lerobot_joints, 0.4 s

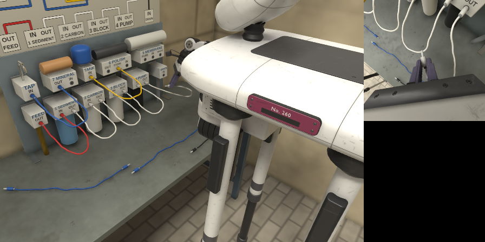R joints 89 101 -86 95 120 -74 -45, 703 -268 253, 28 34 -90, 76 -65 -1, 13. Torso joints 616. Base. Camera -154 637 855, 54 -63 -55, -74 -67 3
{"j1.pos": 89.1, "j2.pos": 101.4, "j3.pos": -86.1, "j4.pos": 95.3, "j5.pos": 120.1, "j6.pos": -74.1, "j7.pos": -44.7, "grip.pos": 11, "t1.pos": 615.7, "forward.pos": 0.0, "left.pos": 0.0, "turn_left.pos": 0.0}

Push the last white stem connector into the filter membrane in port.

{"j1.pos": 84.9, "j2.pos": 109.7, "j3.pos": -86.0, "j4.pos": 84.5, "j5.pos": 116.5, "j6.pos": -70.0, "j7.pos": -15.5, "grip.pos": 0, "t1.pos": 615.5, "forward.pos": 0.1, "left.pos": 0.0, "turn_left.pos": 0.0}
